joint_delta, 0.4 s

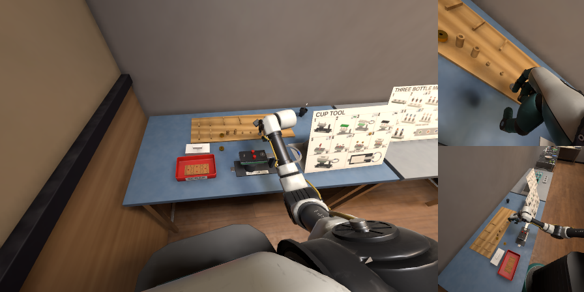R joints 22 23 89 19 -75 9, 547 -388 77, -1 3 -100, 99 -16 -1, 19, tips 17 23 106, 17 71 107, 6 44 74, -10 40 66, -21 39 59. Torso joints 444. Base. Head -15 50. Camera 66 -25 663, 62 -16 -77, -26 -97 0

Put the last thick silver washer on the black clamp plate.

R642465205474650404500t500500500i500501500m500500500r500500500l500500500 B500500500
